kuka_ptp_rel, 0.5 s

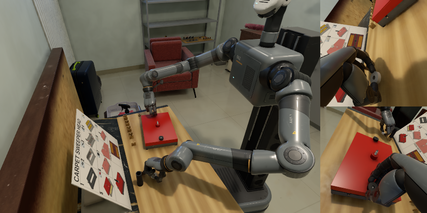R joints 37 47 -36 88 92 -75 -43, 558 -163 78, -20 4 -98, 22 97 0, 17, tips 17 28 123, 25 61 124, 6 62 124, -14 43 56. L joints 25 60 -46 98 56 -32 -18, 618 257 27, 29 12 -95, -61 79 -9, 10, tips 17 -27 107, 25 -63 109, 6 -44 71, -13 -40 63. Torso joints 633. Base. Camera 632 766 748, -10 -82 -56, -99 13 -3

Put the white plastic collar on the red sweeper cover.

R: PTP_REL {A1 0.07, A2 -0.07, A3 -0.04, A4 -0.12, A5 -0.02, A6 -0.02, A7 -0.02}
R: GRIP(2.1)
L: PTP_REL {A1 1.35, A2 -12.92, A3 1.72, A4 14.05, A5 -31.17, A6 -26.68, A7 34.02}
L: GRIP(7.7)
L: SET_thumb({thumb_x -0.5, thumb_y 1.0, thumb_z 1.0})
L: SET_index({index_x 0.0, index_y -0.6, index_z 1.4})
L: SET_middle({middle_x 0.0, middle_y 0.0, middle_z -1.8})
L: SET_ring({ring_x 0.0, ring_y -0.5, ring_z -1.3})
